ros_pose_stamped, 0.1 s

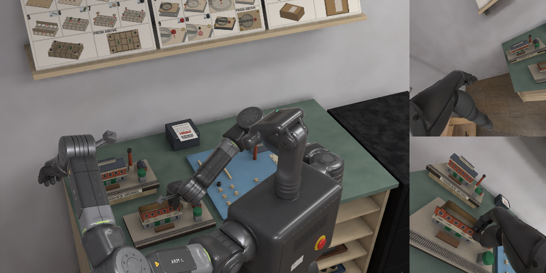R 458 -25 104, 14 -5 -99, 92 -36 14, 0, tips 15 41 125, 23 55 125, 6 55 126, -10 41 59, -21 38 54. L 382 396 500, 0 0 -100, -100 0 0, 96, tips 15 12 123, 21 -106 124, 4 -106 125, -13 -107 122, -28 -104 102. Base. Camera -587 888 1454, 56 -57 -60, -71 -71 1
right_pose: {position: {x: 0.4584, y: -0.0251, z: 0.1037}, orientation: {x: 0.824, y: 0.562, z: 0.043, w: 0.059}}
right_gripper: {position: 0.0000}
right_thumb: {thumb_x: 0.0146, thumb_y: 0.0413, thumb_z: 0.1246}
right_index: {index_x: 0.0231, index_y: 0.0546, index_z: 0.1253}
right_middle: {middle_x: 0.0063, middle_y: 0.0545, middle_z: 0.1256}
right_ring: {ring_x: -0.0095, ring_y: 0.0405, ring_z: 0.0585}
right_little: {little_x: -0.0205, little_y: 0.0382, little_z: 0.0540}
left_pose: {position: {x: 0.3823, y: 0.3960, z: 0.5005}, orientation: {x: 0.707, y: -0.707, z: -0.001, w: 0.002}}
left_gripper: {position: 0.0960}
left_thumb: {thumb_x: 0.0150, thumb_y: 0.0120, thumb_z: 0.1231}
left_index: {index_x: 0.0211, index_y: -0.1056, index_z: 0.1242}
left_middle: {middle_x: 0.0040, middle_y: -0.1062, middle_z: 0.1253}
left_ring: {ring_x: -0.0125, ring_y: -0.1069, ring_z: 0.1215}
left_little: {little_x: -0.0281, little_y: -0.1044, little_z: 0.1022}
base: {forward: 0.0000, left: 0.0000, turn_left: 0.000}

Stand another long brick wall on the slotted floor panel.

right_pose: {position: {x: 0.4589, y: -0.0251, z: 0.0917}, orientation: {x: 0.825, y: 0.561, z: 0.044, w: 0.058}}
right_gripper: {position: 0.0002}
right_thumb: {thumb_x: 0.0165, thumb_y: 0.0556, thumb_z: 0.1195}
right_index: {index_x: 0.0217, index_y: 0.0477, index_z: 0.1226}
right_middle: {middle_x: 0.0059, middle_y: 0.0489, middle_z: 0.1230}
right_ring: {ring_x: -0.0097, ring_y: 0.0408, ring_z: 0.0581}
right_little: {little_x: -0.0200, little_y: 0.0381, little_z: 0.0542}
left_pose: {position: {x: 0.3824, y: 0.3960, z: 0.5005}, orientation: {x: 0.707, y: -0.707, z: -0.001, w: 0.002}}
